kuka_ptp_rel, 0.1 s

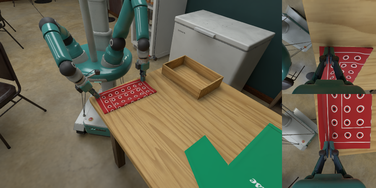R joints -32 60 70 11 61 -104, 467 171 820, -25 37 -90, 75 66 7, 2. L joints 39 -3 137 -29 34 -66, 259 408 817, 3 3 -100, 75 66 4, 2. Torso joints 432. Camera 1106 508 1470, -73 -9 -68, -15 99 3

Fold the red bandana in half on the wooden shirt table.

R: PTP_REL {A1 -0.06, A2 -0.12, A3 -0.01, A4 0.03, A5 -0.37, A6 -0.17}
R: GRIP(4.6)
L: PTP_REL {A1 0.01, A2 0.01, A3 -0.44, A4 0.31, A5 0.38, A6 -0.38}
L: GRIP(0.0)
